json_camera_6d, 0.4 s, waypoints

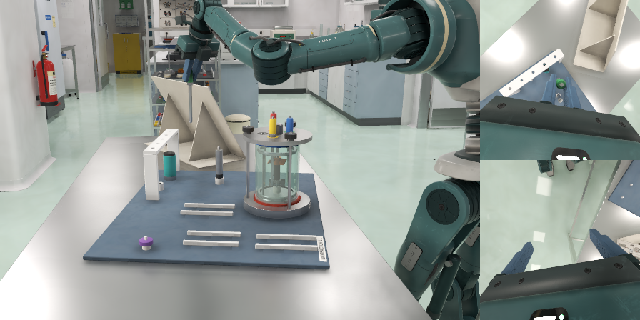R 464 -350 1584, 0 96 27, -86 14 -49, 110. L -142 -238 1420, -29 75 60, 80 -16 58, 15. Base. Camera 474, 0 -96 -27
{"right": {"position": [0.464, -0.350, 1.584], "rotation": [0.513, 0.231, -0.827, -0.858, 0.143, -0.493], "gripper": 0.110}, "left": {"position": [-0.142, -0.238, 1.420], "rotation": [-0.532, -0.643, 0.551, 0.797, -0.161, 0.582], "gripper": 0.015}, "base": [0.000, 0.000, 0.000]}

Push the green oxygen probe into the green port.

{"right": {"position": [0.464, -0.350, 1.584], "rotation": [0.513, 0.232, -0.826, -0.858, 0.143, -0.493], "gripper": 0.110}, "left": {"position": [-0.024, -0.254, 1.312], "rotation": [-0.125, -0.692, 0.711, 0.990, -0.043, 0.133], "gripper": 0.000}, "base": [0.000, 0.000, 0.000]}
